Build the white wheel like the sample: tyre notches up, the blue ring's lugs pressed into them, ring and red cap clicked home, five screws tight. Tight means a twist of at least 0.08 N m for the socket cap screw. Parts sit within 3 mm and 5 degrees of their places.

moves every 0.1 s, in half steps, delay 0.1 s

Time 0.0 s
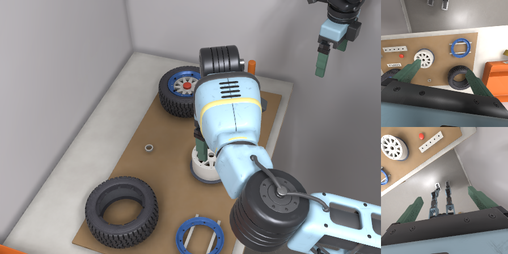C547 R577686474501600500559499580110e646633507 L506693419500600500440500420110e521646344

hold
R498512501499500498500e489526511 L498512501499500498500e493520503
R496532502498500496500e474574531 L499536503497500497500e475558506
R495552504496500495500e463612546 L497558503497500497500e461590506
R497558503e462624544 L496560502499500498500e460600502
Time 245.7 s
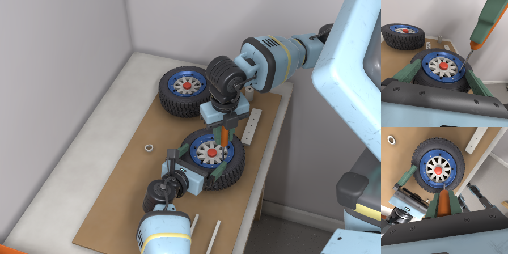C547 R510726447500600500598500518022e579680481 L498743450552526581584501446110e489720331

R501506502499614498500
R500506500500614500500
R500506500499612498500
R498506501499614498500
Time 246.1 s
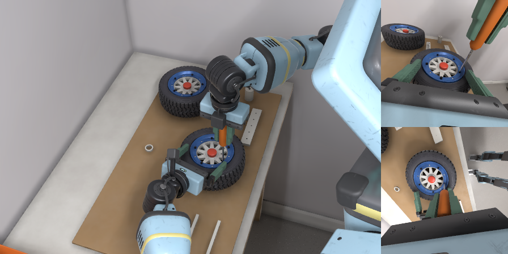C547 R510726447500600500571500429022e579681481 L498743450552527581584501446110e489720331

R498506501499614498500
R499506503499614498500
R501506502500618500500
R501506502500618500500
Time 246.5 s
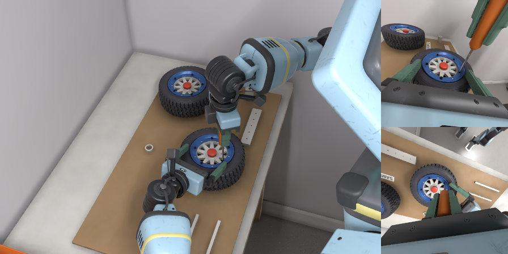C547 R510726447500600500493500400022e579682480 L498743450552526581584501446110e489720331

R498506501499620498500
R498506501499620498500
R498506501499618498500
R499506503499620498500
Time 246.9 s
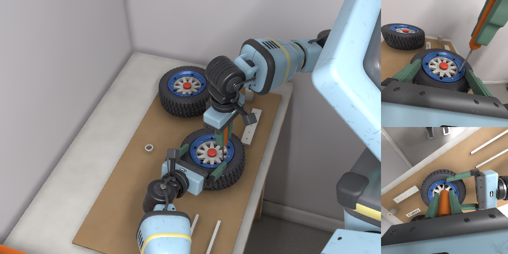C547 R510726447500600500424500435022e579684480 L498743450552526581584501446110e489720331

R499506503500618500500
R501506502500618500500
R499506503499620498500
R499506503499602498500
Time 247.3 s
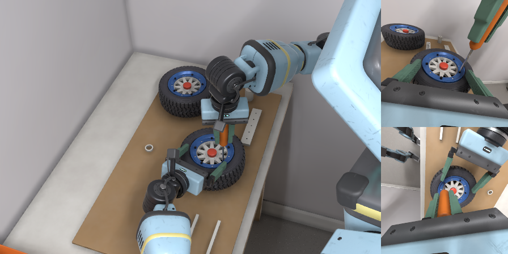C547 R510726447500600499404500529022e579686480 L498743450552527581584501446110e489720332

R498506501500556500500
hold
hold
R499498503500490500500
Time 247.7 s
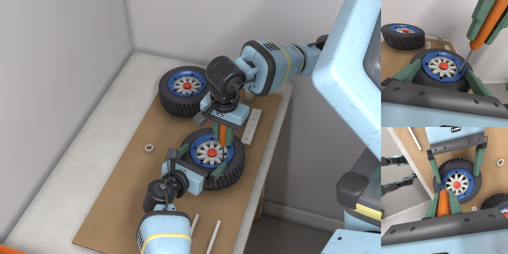C547 R510726447500600500414500551022e578686479 L498743450552527581584501446110e489720332

R499490503500472500500e499484503
R498490501502438499500e500474504
R500494500502404499500e501478502
R500500500500388500500
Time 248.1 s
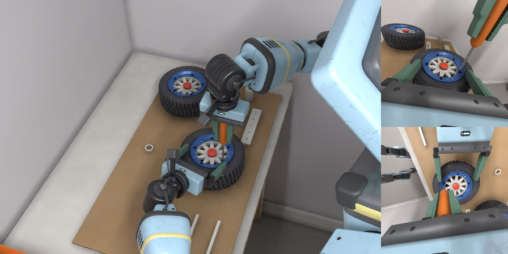C547 R510725447500600500402500518022e578682480 L498743450552526581584501446110e489720331

R499500503500386500500
R499504503500384500500
R498500501501386502500
R500500500501386502500
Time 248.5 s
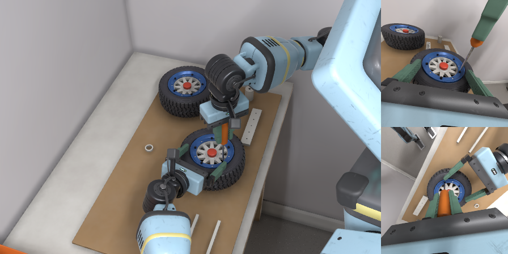C547 R510725447500600500430500428022e579681480 L498743450552527581584501446110e489720331

R500500500500384500500
R498500501500386500500
R498502501500386500500
R501502502500384500500
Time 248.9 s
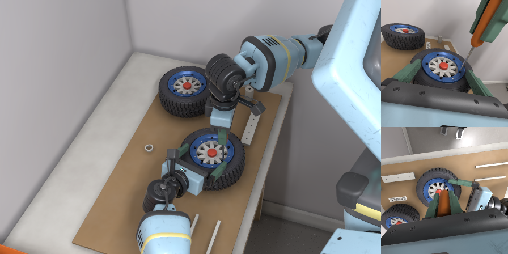C547 R510725447500600500510500401022e579680480 L498743450552527581584501446110e489720331

R501500502501384502500
R498500501501386502500
R498502501500386500500
R498500501500384500500
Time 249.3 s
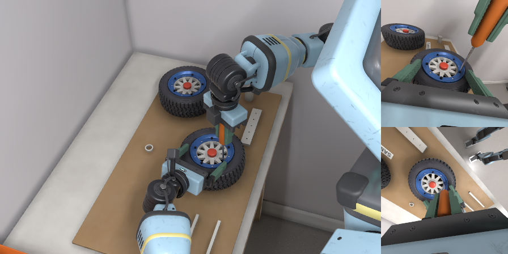C547 R510725447500600500577500436022e579679481 L498743450552527581584501446110e489720331

R498500501500384500500
R500500500502386499500
R500500500501386502500
R498500501500386500500
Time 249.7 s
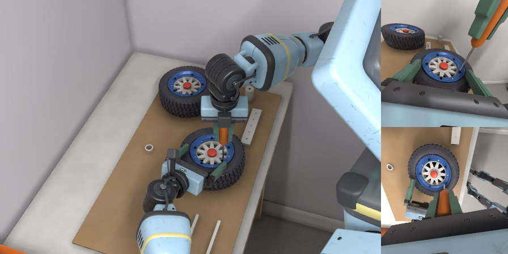C547 R510725447500600500596500529022e579678481 L498743450552527581584501446110e489720331

R498502501500386500500
R498502501500384500500
R499500503501386502500
R498500501501386502500
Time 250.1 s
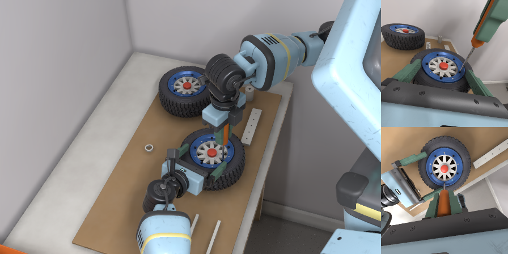C547 R510725447500600499549500587022e579678481 L498743450552527581584501446110e489720331

R500502500502392499500
R500510500502434499500
R498514501500484500500
R498512501500544500500
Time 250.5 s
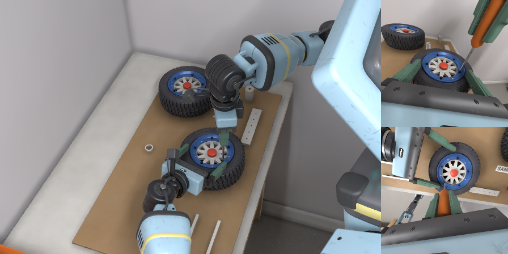C547 R510726447500600500491500600022e579678481 L498743450552527581584501446110e489720331

R499506503500590500500
R499506503500610500500
R499506503499614498500
R499506503499614498500
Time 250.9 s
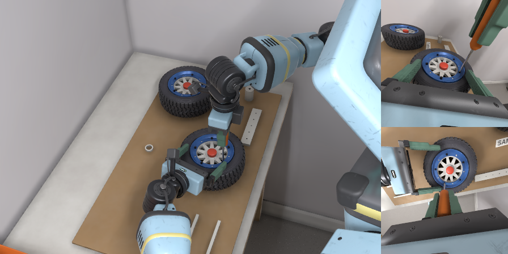C547 R510726447500600500552500585022e579679480 L498743450552527581584501446110e489720332

R501506502500614500500
R501506502500614500500
R499506503500612500500
R499506503499614498500
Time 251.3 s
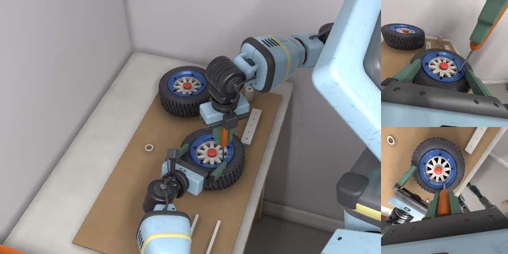C547 R510726447500600500600500507022e579679481 L498743450552526581584501446110e489720332

R499506503499614498500
R501506502500614500500
R500506500500614500500
R498506501499614498500
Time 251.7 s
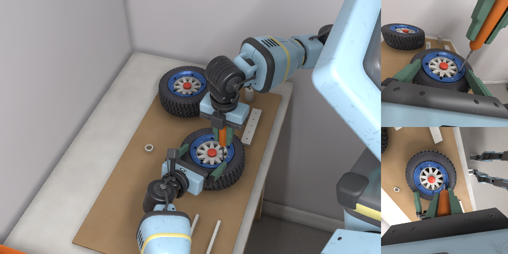C547 R510726447499600500578500437022e579680481 L498743450552526581584501446110e489720332

R498506501499614498500
R501506502500614500500
R501506502500612500500
R499506503499614498500
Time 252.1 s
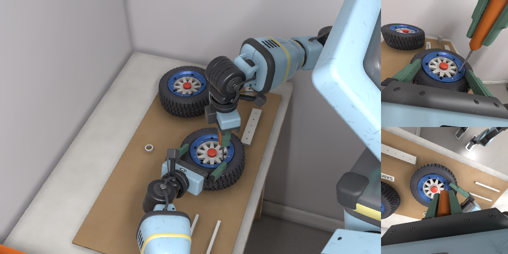C547 R510726447499600500493500400022e579682481 L498743450552526581584501446110e489720332

R498506501499614498500
R498506501499614498500
R499506503500614500500
R499506503500618500500
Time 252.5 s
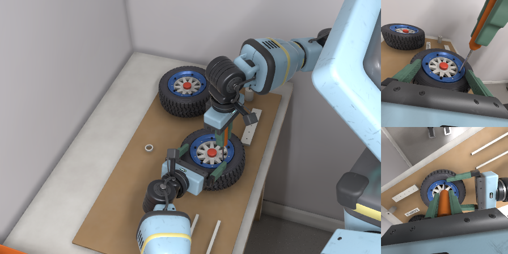C547 R510726447500600500427500431022e579683480 L498743450552527581584501446110e489720332

R499506503499620498500
R499506503499618498500
R499506503500618500500
R499506503500608500500
